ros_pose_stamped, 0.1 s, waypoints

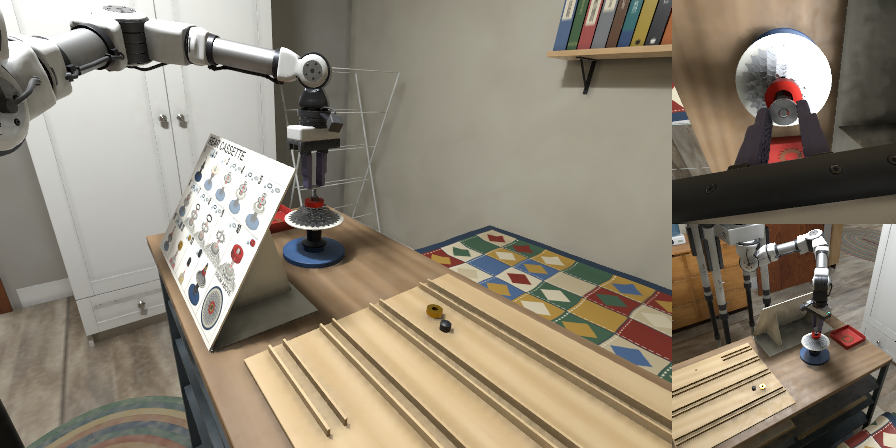R 746 63 180, 0 -1 -100, -99 -13 0, 27. Base. Camera 345 -548 377, 56 74 -38, 80 -60 3
pose: {position: {x: 0.7463, y: 0.0633, z: 0.1799}, orientation: {x: 0.752, y: -0.659, z: 0.001, w: 0.004}}
gripper: {position: 0.0268}
base: {forward: 0.0000, left: 0.0000, turn_left: 0.000}

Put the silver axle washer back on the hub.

pose: {position: {x: 0.7463, y: 0.0633, z: 0.1770}, orientation: {x: 0.748, y: -0.663, z: -0.002, w: 0.002}}
gripper: {position: 0.0007}
base: {forward: 0.0005, left: -0.0003, turn_left: 0.000}
